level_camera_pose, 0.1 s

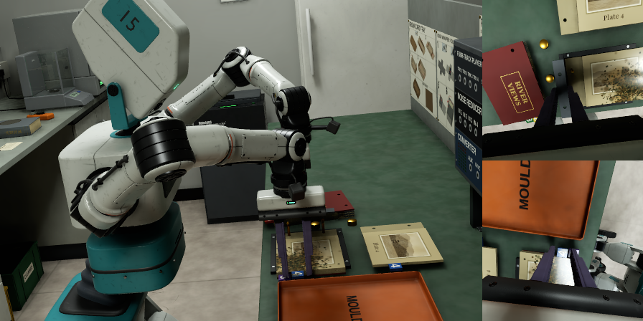R 48 580 1127, 0 100 0, -100 0 5, 35. L 86 546 1355, 0 100 -1, -5 -1 -100, 23. Camera 608, -3 29 96, 99 11 0
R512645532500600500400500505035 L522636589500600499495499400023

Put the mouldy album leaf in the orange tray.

R512646532500600500400500505035 L522636597500600500495500400000
